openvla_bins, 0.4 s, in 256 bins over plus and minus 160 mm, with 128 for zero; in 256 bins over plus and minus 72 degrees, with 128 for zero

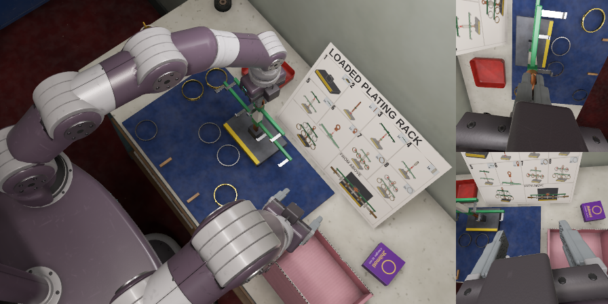R 152 121 1090, 45 -24 86, 74 63 -22, 80. L 78 -129 1243, -1 33 94, -84 52 -19, 7. Base. Camera 1387, 1 -34 -94

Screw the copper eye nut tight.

119 130 110 128 128 128 216 128 128 128 128 128 128 91 128 128 128
